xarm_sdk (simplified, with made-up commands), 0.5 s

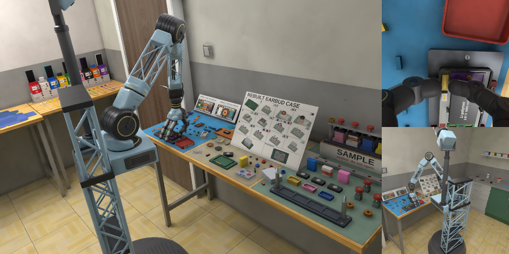R 457 360 26, -6 -2 -100, -97 -23 6, 8, tips 0 -17 158, 30 115 164, 0 14 161, -30 115 164. Camera -138 -1312 851, 34 85 -41, 90 -42 -12
arm.set_servo_cartesian([457.1, 359.9, 26.2, 176.7, -0.1, -76.4])
arm.set_gripper_position(44)
arm.move_thumb(0.0, -17.3, 158.1)
arm.move_index(30.3, 115.4, 164.0)
arm.move_middle(0.0, 13.8, 160.9)
arm.move_ring(-30.3, 115.4, 164.0)

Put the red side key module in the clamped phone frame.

arm.set_servo_cartesian([460.9, 338.5, 93.7, 176.8, -1.2, -85.4])
arm.set_gripper_position(103)
arm.move_thumb(0.0, -21.7, 158.1)
arm.move_index(30.3, 123.5, 158.1)
arm.move_middle(0.0, 18.8, 160.4)
arm.move_ring(-30.3, 123.5, 158.1)
